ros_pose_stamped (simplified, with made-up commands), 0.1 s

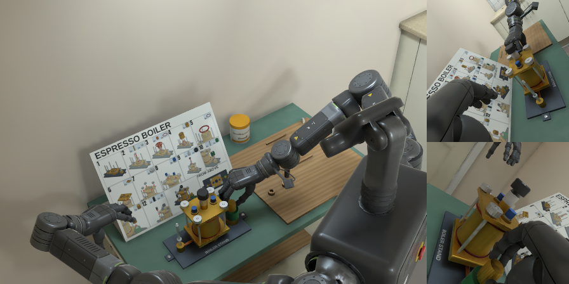R 456 -148 89, 26 31 -91, 60 69 41, 23, tips 13 28 124, 23 66 125, 5 64 125, -10 40 59, -21 40 54. L 596 193 209, -3 -28 -96, 10 95 -28, 96, tips 15 12 123, 21 -106 124, 4 -106 125, -13 -107 122, -28 -104 102. Base. Camera -147 727 1281, 45 -60 -66, -83 -56 -6
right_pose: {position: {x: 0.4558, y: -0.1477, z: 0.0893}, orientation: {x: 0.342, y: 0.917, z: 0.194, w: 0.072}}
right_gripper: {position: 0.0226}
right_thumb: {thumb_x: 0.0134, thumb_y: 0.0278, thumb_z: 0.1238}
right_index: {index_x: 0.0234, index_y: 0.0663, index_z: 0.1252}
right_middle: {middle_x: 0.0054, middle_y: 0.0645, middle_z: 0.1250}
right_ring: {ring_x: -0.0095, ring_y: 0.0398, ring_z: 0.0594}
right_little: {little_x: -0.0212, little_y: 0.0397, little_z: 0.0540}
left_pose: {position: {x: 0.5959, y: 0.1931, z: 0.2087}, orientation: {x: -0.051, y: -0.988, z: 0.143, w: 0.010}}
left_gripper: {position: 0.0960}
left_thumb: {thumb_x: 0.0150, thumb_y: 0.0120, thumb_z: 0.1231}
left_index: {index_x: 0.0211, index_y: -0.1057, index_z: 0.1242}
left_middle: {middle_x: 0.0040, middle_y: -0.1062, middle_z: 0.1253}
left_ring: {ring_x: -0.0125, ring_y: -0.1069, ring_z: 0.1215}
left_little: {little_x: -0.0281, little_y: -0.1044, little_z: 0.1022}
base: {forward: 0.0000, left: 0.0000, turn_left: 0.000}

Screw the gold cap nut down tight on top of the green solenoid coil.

right_pose: {position: {x: 0.4549, y: -0.1453, z: 0.0891}, orientation: {x: 0.500, y: 0.841, z: 0.179, w: 0.104}}
right_gripper: {position: 0.0080}
right_thumb: {thumb_x: 0.0169, thumb_y: 0.0442, thumb_z: 0.1193}
right_index: {index_x: 0.0228, index_y: 0.0592, index_z: 0.1234}
right_middle: {middle_x: 0.0063, middle_y: 0.0592, middle_z: 0.1225}
right_ring: {ring_x: -0.0096, ring_y: 0.0408, ring_z: 0.0573}
right_little: {little_x: -0.0211, little_y: 0.0404, little_z: 0.0533}
left_pose: {position: {x: 0.5960, y: 0.1931, z: 0.2087}, orientation: {x: -0.051, y: -0.988, z: 0.143, w: 0.010}}
